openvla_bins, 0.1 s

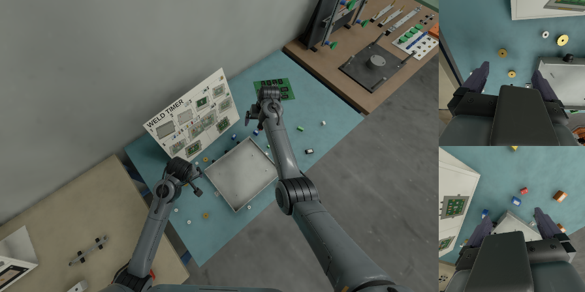R 182 -110 844, 0 36 93, 100 3 -1, 94. L -131 152 777, 0 36 93, 87 -46 18, 94. Base. Camera 1715, 0 -36 -93

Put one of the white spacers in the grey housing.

128 128 128 128 128 128 255 124 133 126 128 123 115 146 128 128 128
